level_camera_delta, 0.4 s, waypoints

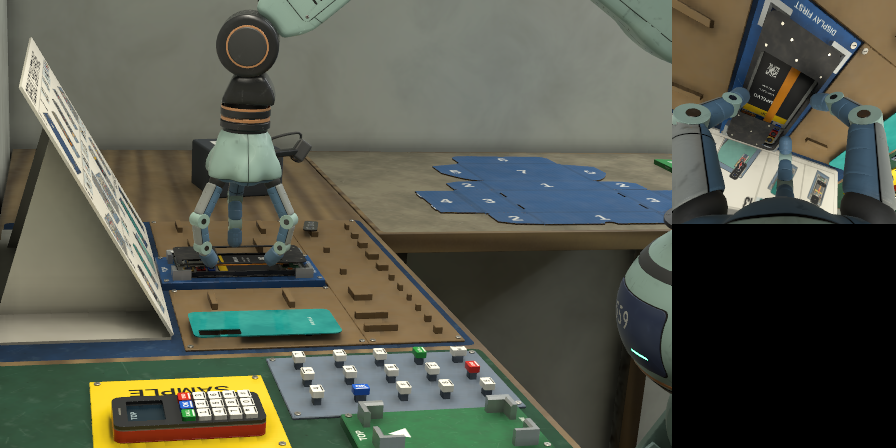R -96 397 1317, -1 100 0, 20 0 -98, 75, tips 0 -51 147, 35 22 146, -37 24 147. Base. Camera 435, 1 26 96, 100 -6 0

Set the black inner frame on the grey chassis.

R500506500500500500485t500508500i498497499m506494499
